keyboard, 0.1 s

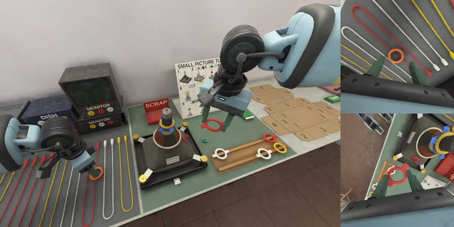R 132 295 263, 0 100 0, -84 0 55, 51. L -302 495 216, -1 100 0, -75 -1 67, 67. Base. Head 0 44. Camera 555, 0 70 72, 100 0 0

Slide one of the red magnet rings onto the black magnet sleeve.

R> a13 r23 w3 e1 x12
